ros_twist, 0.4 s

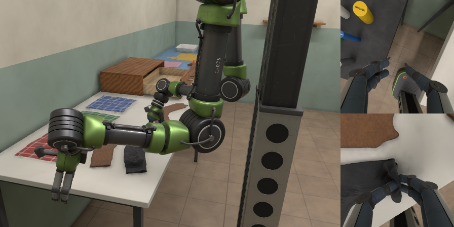R 357 -275 27, -4 -6 -100, -54 -84 7, 0, tips 0 -7 141, 12 10 144, -12 10 144. L 433 373 150, 20 6 -98, 26 -97 0, 34, tips 0 26 145, 12 -25 147, -12 -25 147. Base. Camera 21 938 642, 20 -91 -37, -97 -23 3

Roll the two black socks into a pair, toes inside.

right_twist: {linear: {x: 0.004, y: 0.005, z: 0.006}, angular: {x: -0.38, y: 0.24, z: 0.00}}
right_gripper: {position: 0.000}
right_thumb: {thumb_x: 0.000, thumb_y: 0.000, thumb_z: 0.000}
right_index: {index_x: 0.000, index_y: 0.000, index_z: 0.000}
right_middle: {middle_x: 0.000, middle_y: 0.000, middle_z: 0.000}
left_twist: {linear: {x: 0.000, y: 0.000, z: 0.000}, angular: {x: 0.00, y: 0.00, z: 0.00}}
left_gripper: {position: 0.034}
left_thumb: {thumb_x: 0.000, thumb_y: 0.000, thumb_z: 0.000}
left_index: {index_x: 0.000, index_y: 0.000, index_z: 0.000}
left_middle: {middle_x: 0.000, middle_y: 0.000, middle_z: 0.000}
cmd_vel: {linear: {x: 0.000, y: 0.000}, angular: {z: 0.000}}
